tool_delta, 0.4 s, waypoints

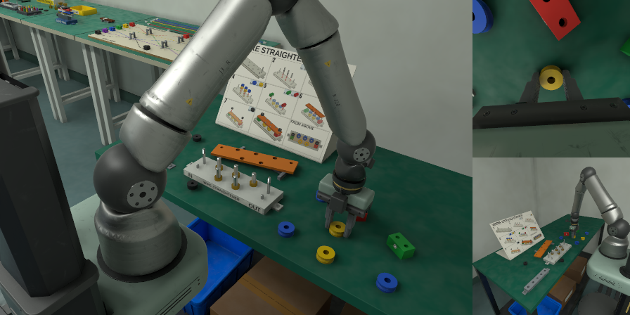R 247 611 657, 0 100 0, 78 0 -62, 36. Base. Camera 627, 1 54 84, 100 -1 0

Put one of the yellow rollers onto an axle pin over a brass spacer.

R497469452500500500490 B500499500
